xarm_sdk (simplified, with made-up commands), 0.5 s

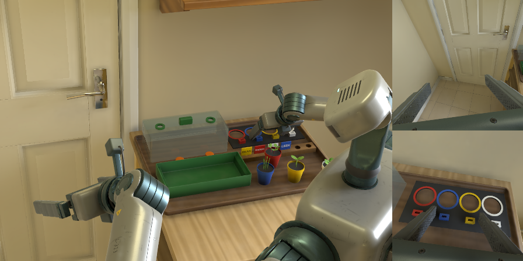R 585 -636 31, 50 -37 -79, -59 -81 0, 101. L 483 344 442, 82 -18 -54, -25 -97 -6, 128. Base. Camera -250 1006 1248, 47 -69 -56, -81 -59 5
right.set_servo_cartesian([585.4, -635.8, 31.0, -180.0, -38.1, -36.3])
right.set_gripper_position(669)
left.set_servo_cartesian([482.9, 343.9, 441.9, -173.9, -57.4, -19.7])
left.set_gripper_position(850)
base.move(0.0, 0.0, 0.0)

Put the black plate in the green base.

right.set_servo_cartesian([584.9, -636.0, 28.5, -180.0, -38.1, -36.3])
right.set_gripper_position(636)
left.set_servo_cartesian([482.8, 343.9, 441.9, -173.9, -57.4, -19.7])
